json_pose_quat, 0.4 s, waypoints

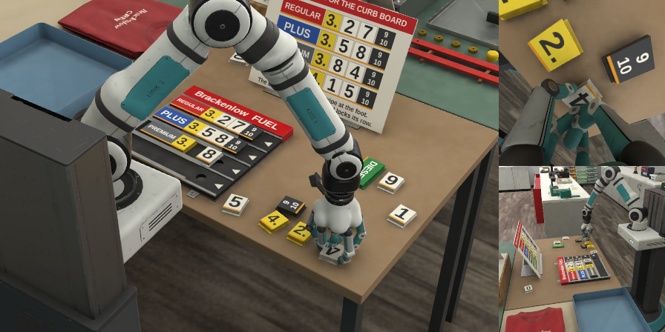R 346 -364 17, 0 2 -100, 6 -100 -1, 42, tips 0 -26 148, -20 7 93, 17 26 148, -16 26 148, 13 4 121. Base. Camera -823 -895 1280, 65 42 -63, 54 -84 0
{"arm": {"position": [0.346, -0.364, 0.017], "rotation": [0.007, -0.999, -0.032, 0.000], "gripper": 0.042, "thumb": [0.000, -0.026, 0.148], "index": [-0.020, 0.007, 0.093], "middle": [0.017, 0.026, 0.148], "ring": [-0.016, 0.026, 0.148], "little": [0.013, 0.004, 0.121]}, "base": [0.000, 0.000, 0.000]}

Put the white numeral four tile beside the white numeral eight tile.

{"arm": {"position": [0.346, -0.364, 0.030], "rotation": [0.008, -0.999, -0.032, 0.000], "gripper": 0.027, "thumb": [0.000, -0.003, 0.135], "index": [-0.020, 0.006, 0.093], "middle": [0.013, 0.006, 0.140], "ring": [-0.011, 0.007, 0.141], "little": [0.014, 0.005, 0.119]}}
